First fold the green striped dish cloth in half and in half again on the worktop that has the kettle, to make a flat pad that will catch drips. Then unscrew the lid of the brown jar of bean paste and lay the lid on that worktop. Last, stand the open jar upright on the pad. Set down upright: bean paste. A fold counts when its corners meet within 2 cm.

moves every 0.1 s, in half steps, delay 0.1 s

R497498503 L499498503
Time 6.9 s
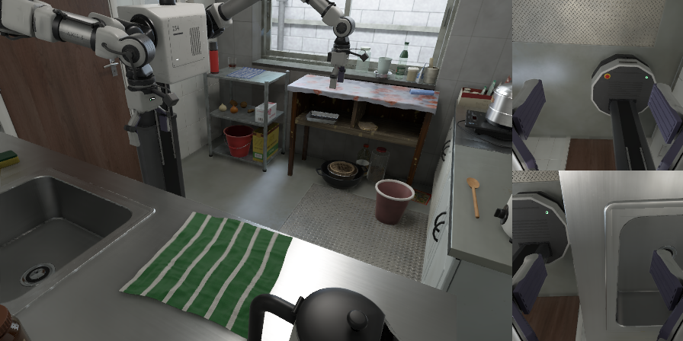C530 R430587447500600500451500413096e355513460 L582588578500600500452500412096e521494612

R497500503 L499502503
R497508503e504504500 L497512503e503520497
R495522504e504520500 L497524503e502532499
R495534504e504530500 L499534503e502544499
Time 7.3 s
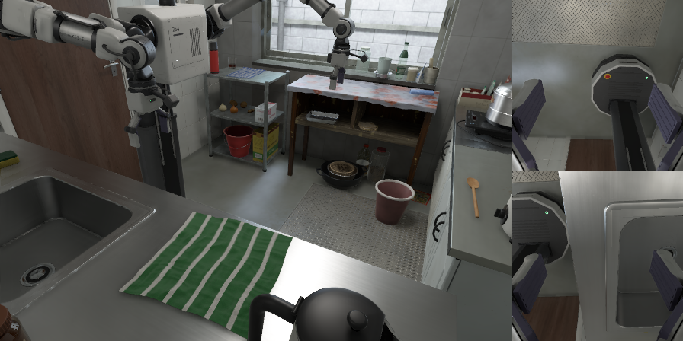C530 R430590448500600500451500413096e355515460 L581590578500600500452500412096e521497612

R497542503e506532499 L499542503e504550498
R497552503e508536499 L500552504e506556498
R497550503e508538499 L500552504e506556498
R497544503e506536499 L499546503e503552497
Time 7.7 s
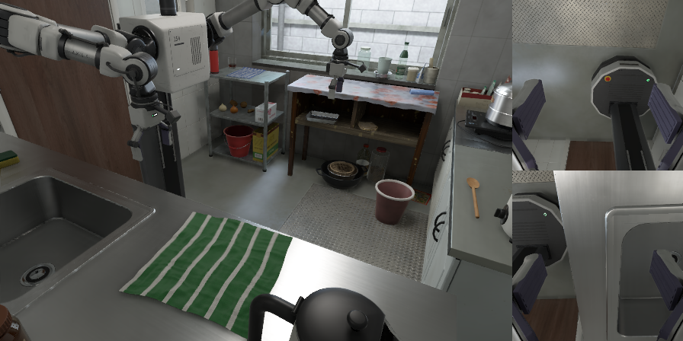C530 R430600448500600500451500413096e355524459 L582601578500600500452500412096e522506612

R497540503e506536499 L499542503e501550497
R495540504e506534499 L497540503e501550497
R495542504e506536499 L497542503e504550498
R497542503e506534499 L499542503e503550497
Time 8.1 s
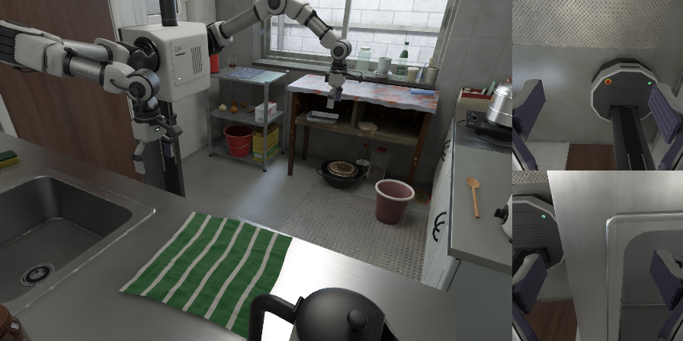C530 R430610448500600500451500413096e355534459 L581610578500600500452500412096e522515612

R496542502e506534499 L499542503e503552497
R496540502e506534499 L499542503e504550498
R497536503e504532500 L499538503e502548499
R497540503e507534501 L499540503e504550498
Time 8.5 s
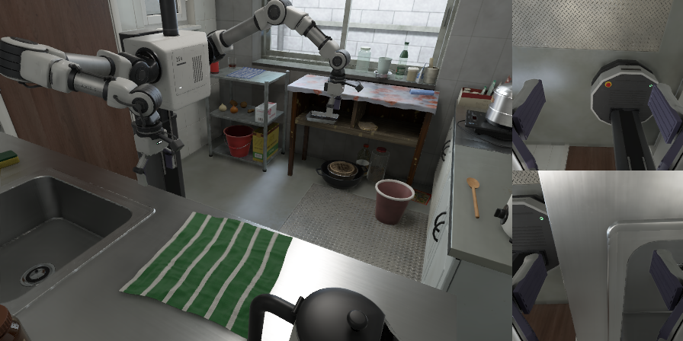C530 R430619447500600500451500413096e355543459 L582619578500600500452500412096e522525612

R497542503e506536499 L500542504e504550498
R497540503e506534499 L500542504e504550498
R497538503e504534500 L499540503e501548497
R497538503e504534500 L499540503e501548497
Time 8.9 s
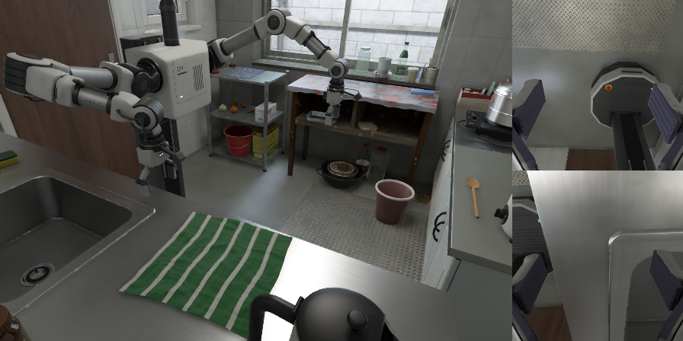C530 R430628447500600500451500413096e355551460 L582628578500600500452500412096e522534612

R497534503e504534500 L497536503e501546497
R497526503e503528503 L497526503e500540500
R497512503 L499514503
R497502503
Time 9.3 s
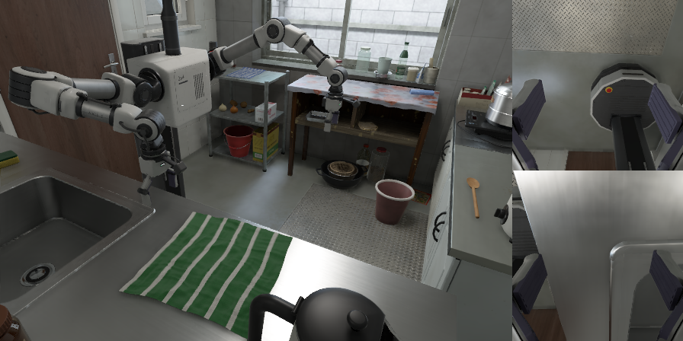C530 R430634448499600500451500413096e355558460 L582634578500600500452500412096e521540612

hold
hold
hold
hold
R506498499497492499500
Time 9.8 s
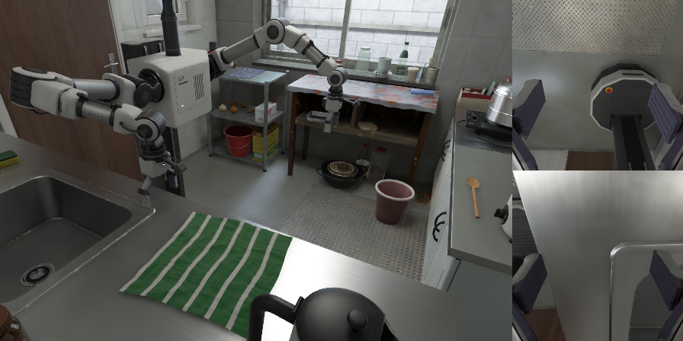C530 R430634448500600500451500413096e355558460 L582634578500600500452500412096e521540612

R519496494497480499491
R541494484496464500500
R564492477493448499483
R585490470490434498500
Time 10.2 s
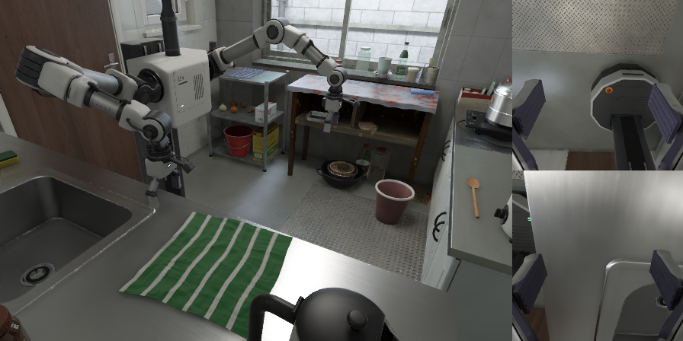C530 R438633444500600497474497404096e371540462 L582634578500600500452500412096e521540612

R596490465488426498475
R597490462487422499500
R597488462487422499490
R595488463487422499500
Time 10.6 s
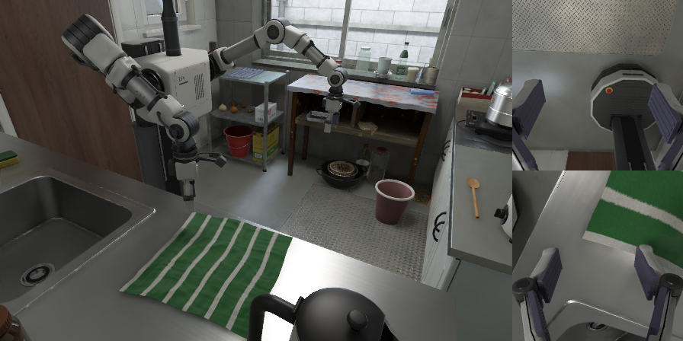C530 R459632436502599490527490404063e401529469 L582634578500600500452500412096e521540612

R594488466487424501493
R592490466486426504500
R591490465485426505493
R591490465485428505500
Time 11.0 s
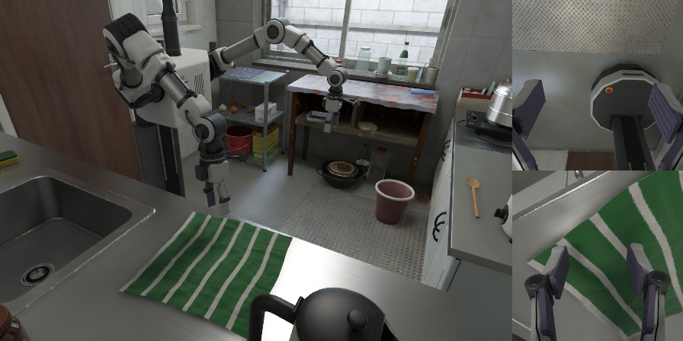C530 R478630428506598484572485433049e422530475 L582634578500600500452500412096e521540612

R590488465483428507493
R590488465482428510500
R591488465482428510492
R595490463482426510500
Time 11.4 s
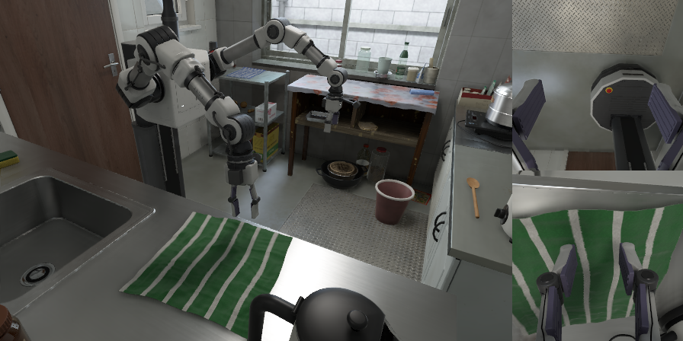C530 R497628421509597477597486479033e438539478 L582634578500600500452500412096e521540612

R595492463481426512493
R588498466481430512500
R575506472483440512500
R554518479486456508500
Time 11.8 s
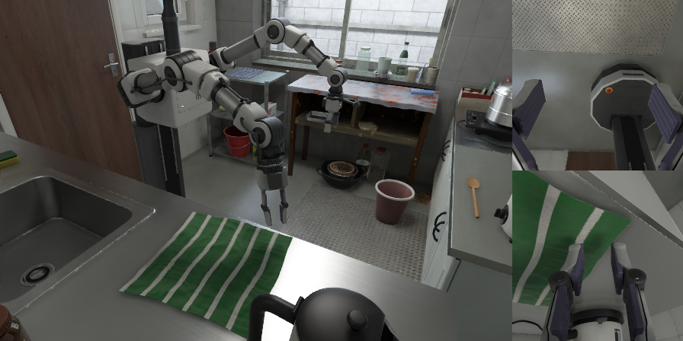C530 R516629414512595471596496528026e451556480 L582634578500600500452500412096e521540612

R534524487489472505500
R515522494494486502500
R502518499
hold
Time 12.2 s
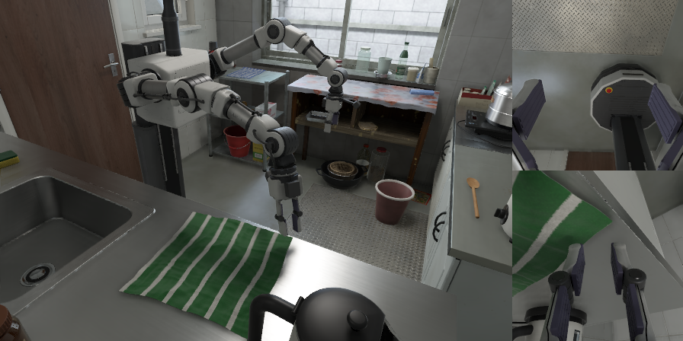C530 R521634411513594469591500540026e456567480 L582634578500600500452500412096e521540612

hold
R495496504
hold
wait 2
R496502506
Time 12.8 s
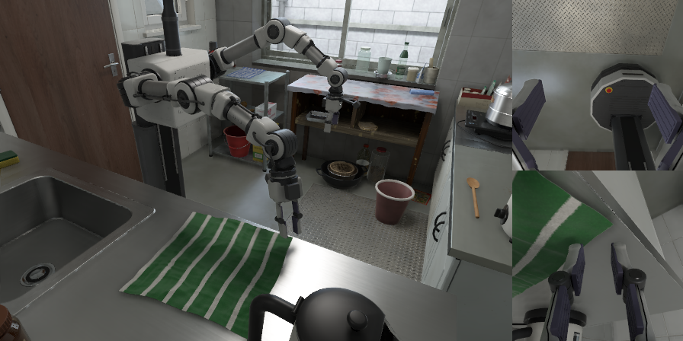C530 R521634411514594469592500540026e455567480 L582634578500600500452500412096e521540612

R494506507
R492514508503498501500
R491518508
R491522508503500501500
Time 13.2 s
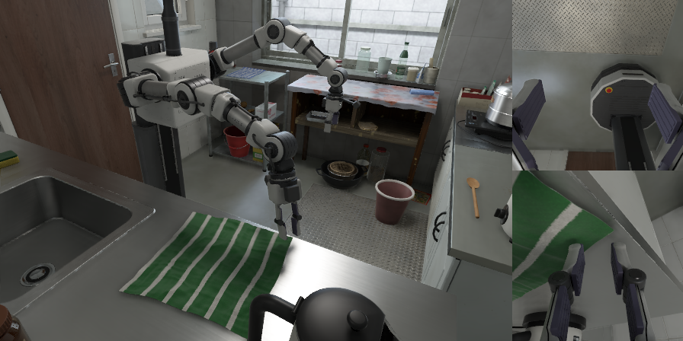C530 R521637412513594470591500541026e455568480 L582634578500600500452500412096e521540612

R491522508503500501500
R492518508503500503500
R494510507503500501500
hold
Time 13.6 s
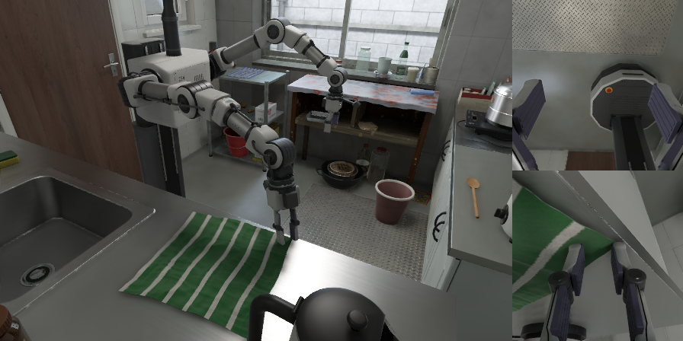C530 R520641412512595472591500541026e456571480 L582634579500600500452500412096e521540612

R494504507
hold
hold
hold
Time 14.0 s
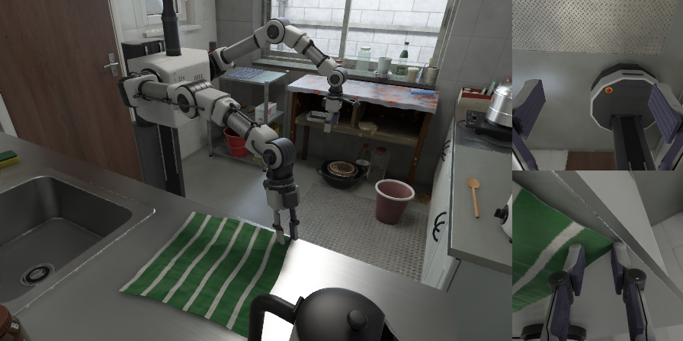C530 R520641413513595472591500541026e456570480 L582634579500600500452500412096e521540612

R492504501501500502492
R487506499501500502490
R482506499500500500490
R482506499500500500492
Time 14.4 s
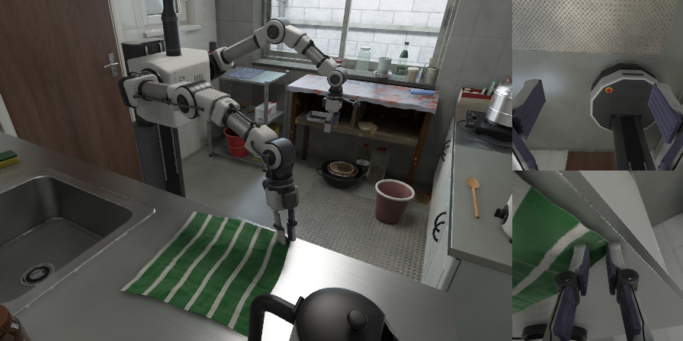C530 R519641412513595472591500541011e455569479 L582634579500600500452500412096e521540612

R484504498500500500495
R487504499
R490500502501500502495
R494496502
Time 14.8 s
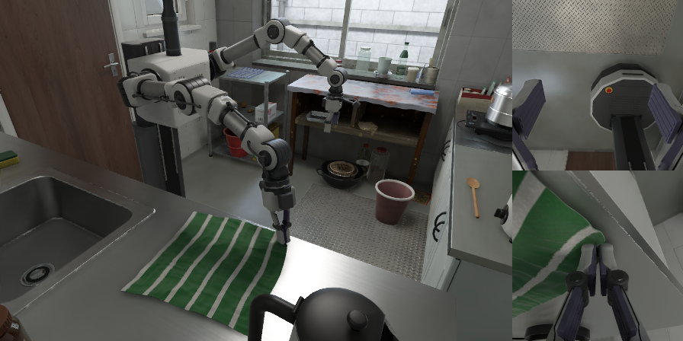C530 R517641411513595473591500541002e454568479 L582634579500600500452500412096e521540612

R496494502
hold
hold
hold
hold
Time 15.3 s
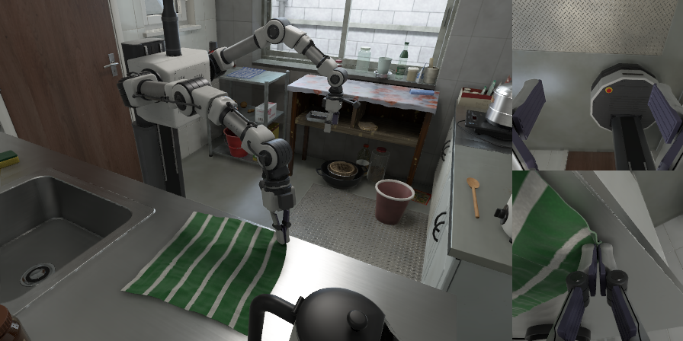C530 R517640411512595473591500541001e454568479 L582634578500600500452500412096e521540612

hold
R494496507
R493494509
hold
hold
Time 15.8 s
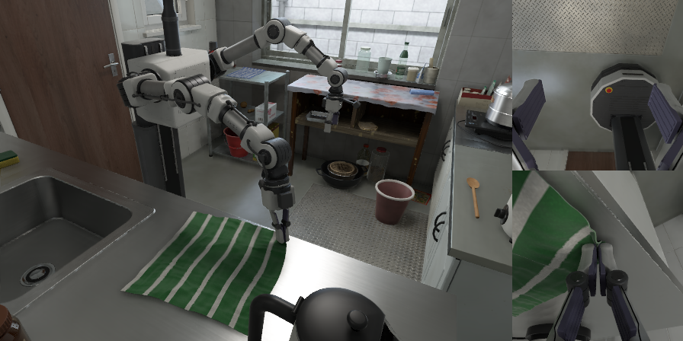C530 R516640412512595473591500541001e453566479 L582634578500600500452500412096e521540612

hold
R484482509510520498500
R471464513522542495500
R455440513530558494500
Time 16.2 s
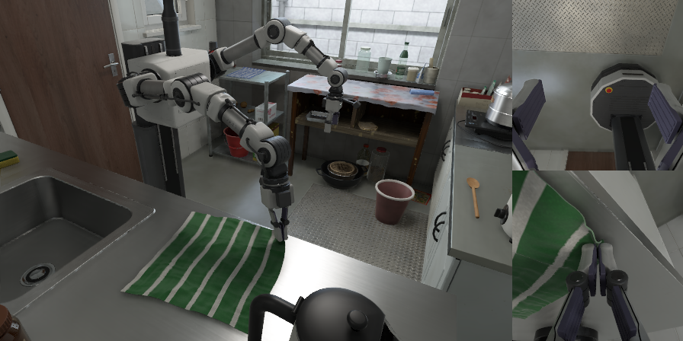C530 R514637413511597478596496528001e452564478 L582634578500600500452500412096e521540612

R444428507533564495500
R437420495523554497500
R435418480511538500500
R434418474503526503500
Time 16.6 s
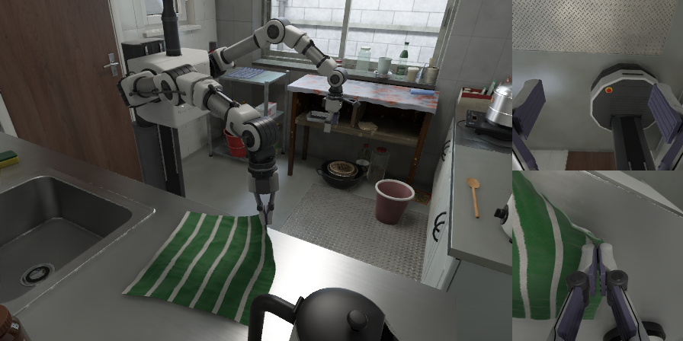C530 R503622411508599490599491490001e445556474 L582634578500600500452500412096e521540612

R433416470501524502500
R433416470500524500500
R431416471500526500500
R433418472497524499500
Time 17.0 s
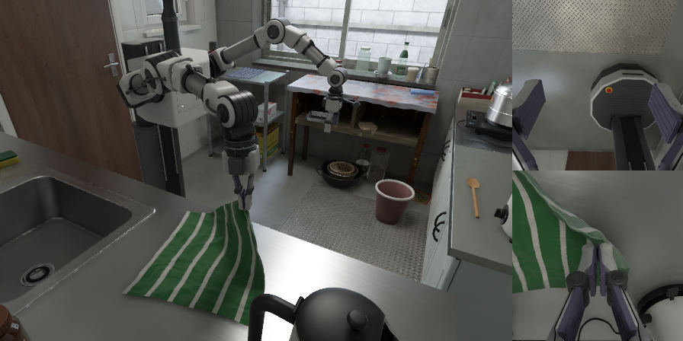C530 R490605404507599490596491473001e436549471 L582634578500600500452500412096e521540612

R436428473497522497500
R446470480497514499500
R456518484499504503500
R467564488497494503500
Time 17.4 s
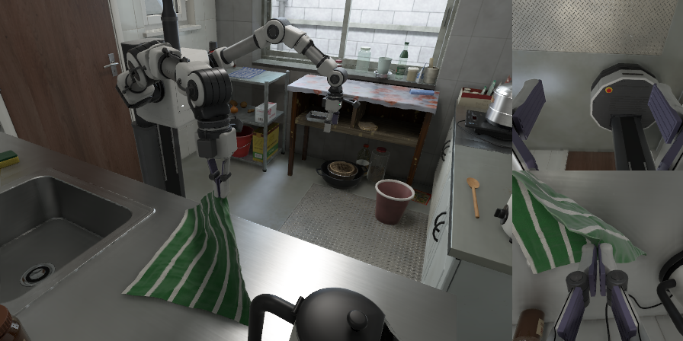C530 R479598398506599488593490464001e428544469 L581634579500600500452500412096e521540612

R473590492496490502500
R472596497495490498500
R468582501492500497500
R452538519492530491500
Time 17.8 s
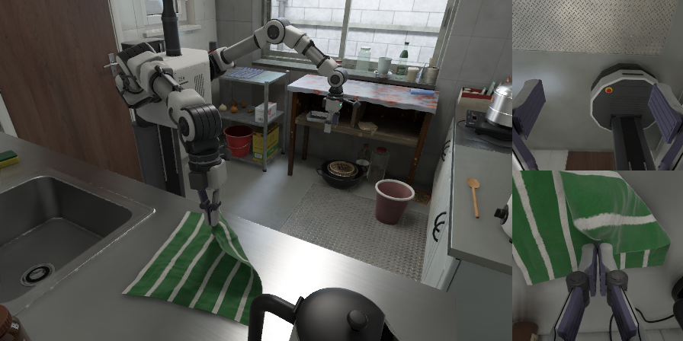C530 R473617396507599485594489468001e422544466 L582634578500600500452500412096e521540612

R438496538493558483500
R439470546494564481500
R450470541498554486500
R474482525500532491500
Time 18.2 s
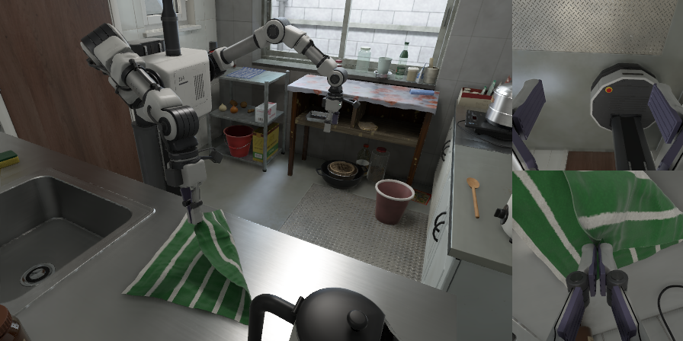C530 R462615403511596476572475436001e401533466 L581634579500600500452500412096e521540612

hold
R499500503501504502500
hold
hold
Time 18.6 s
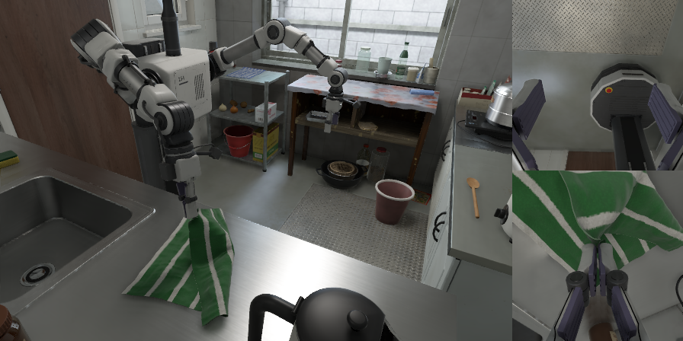C530 R461615404511597476568475431001e400532467 L582634578500600500452500412096e521540612

hold
R497496503
hold
R498498501
